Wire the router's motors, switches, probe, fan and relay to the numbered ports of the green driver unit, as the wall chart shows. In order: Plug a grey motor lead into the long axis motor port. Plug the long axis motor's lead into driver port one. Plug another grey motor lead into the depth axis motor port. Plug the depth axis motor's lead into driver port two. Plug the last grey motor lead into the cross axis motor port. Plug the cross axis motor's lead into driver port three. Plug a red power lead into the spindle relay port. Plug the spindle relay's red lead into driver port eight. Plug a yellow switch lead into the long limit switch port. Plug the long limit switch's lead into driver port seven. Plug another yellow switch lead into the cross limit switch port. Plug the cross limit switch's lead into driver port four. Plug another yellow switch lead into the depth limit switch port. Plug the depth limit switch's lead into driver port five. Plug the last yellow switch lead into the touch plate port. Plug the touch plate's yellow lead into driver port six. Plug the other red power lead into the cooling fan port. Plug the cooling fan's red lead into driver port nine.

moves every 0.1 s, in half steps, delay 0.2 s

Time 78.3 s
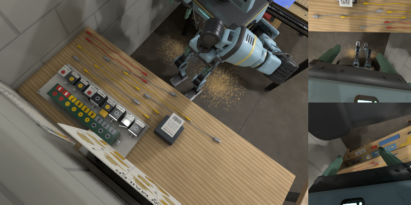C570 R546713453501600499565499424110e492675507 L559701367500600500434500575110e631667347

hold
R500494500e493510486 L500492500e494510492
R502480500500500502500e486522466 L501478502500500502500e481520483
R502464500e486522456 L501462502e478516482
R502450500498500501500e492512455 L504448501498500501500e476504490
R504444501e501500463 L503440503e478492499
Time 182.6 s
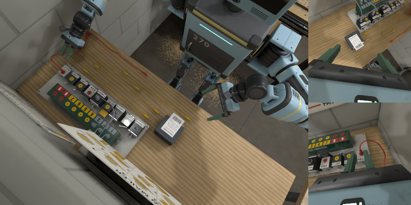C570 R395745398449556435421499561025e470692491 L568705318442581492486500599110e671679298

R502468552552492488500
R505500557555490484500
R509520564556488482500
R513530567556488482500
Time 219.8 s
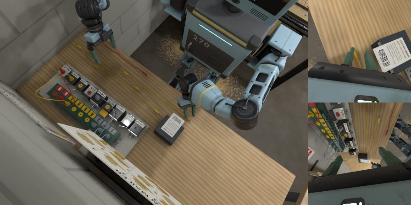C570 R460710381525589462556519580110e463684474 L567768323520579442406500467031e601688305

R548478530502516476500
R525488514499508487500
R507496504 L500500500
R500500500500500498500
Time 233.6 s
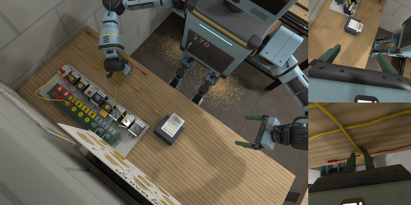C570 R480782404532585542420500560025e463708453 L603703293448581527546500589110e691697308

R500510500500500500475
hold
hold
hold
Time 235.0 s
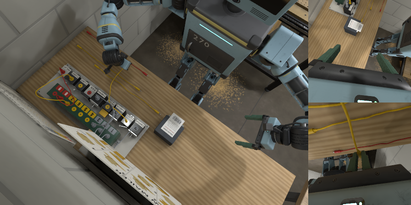C570 R477764399527591532418504558012e461701458 L603703293448581527546500589110e691697308

R459412420459494517500e497464495
R457416420459494517500 L500500500
R455422415457494516500
R452428410457494518500
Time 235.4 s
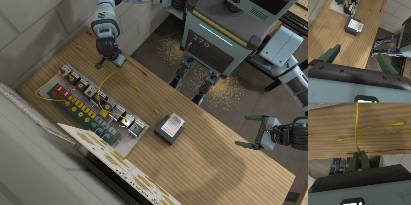C570 R469744383516599505415511552011e461693458 L603703293448581527546500589110e691698308

R451432406456494520500
R449440404458496523500
R444448398458496523500
R441456393458496523500e500498465
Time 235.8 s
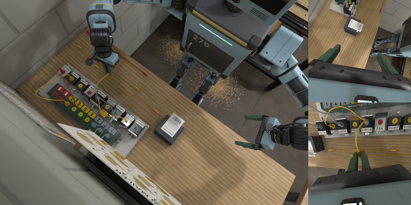C570 R458727363503596473411515544011e460689454 L603703293448581527546500589110e691698308

R440468391459498525500e502502459
R438480389461500526500e505512452
R438500389463500526500e509524447
R441524393465500527500e511534445
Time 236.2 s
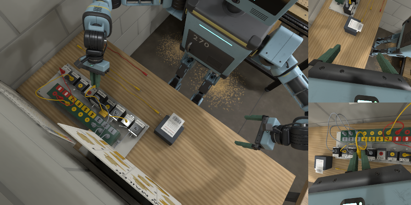C570 R446717341489583445408512538011e461689445 L603703293448581527546500589110e691698308

R454564417470502524500e509550463
R468594443472504522500e509562481
R483612469480502516500
R495608488487500509500
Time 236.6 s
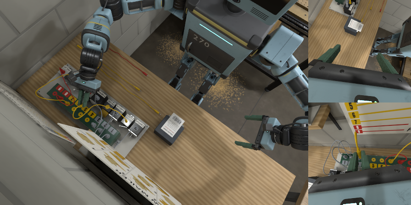C570 R434721318475563427407504536011e463696434 L603703293448581527546500589110e691697308

R500596500495500505500
R502576500
R502548500
R502530500
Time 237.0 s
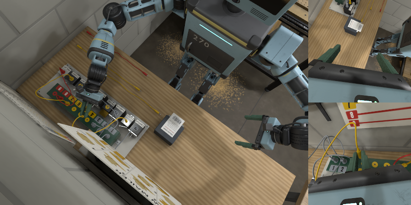C570 R431742314469553421407500537011e465709433 L603703293448581527546500589110e691698308

R500514502
hold
hold
hold
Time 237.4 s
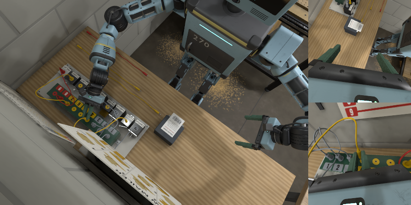C570 R432751314469553421407500537011e466712432 L603703293448581527546500589110e691698308

hold
R500512498482502508500
R500522500464502514500e529590525
R499526504473502510500e530586522
R495516503488502505500e519544507
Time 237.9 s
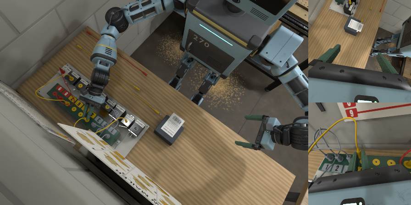C570 R432753314466545417407500538011e467715433 L603703293448581527546500589110e691697308

R500514500e510520500
R500514500
R500520500
R500528500
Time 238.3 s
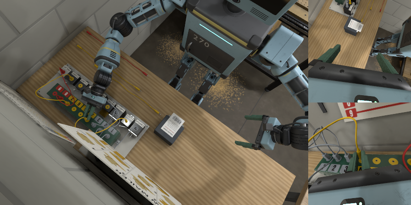C570 R431756315464535414408500539011e471727436 L603703293448581527546500589110e691697308

hold
R501528502
hold
hold
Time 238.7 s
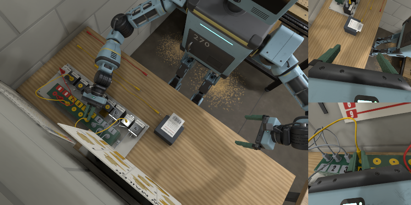C570 R431756314463533413408500539011e472728436 L603703293448581527546500589110e691697308

hold
R501512504
R501496504
R501494502
hold
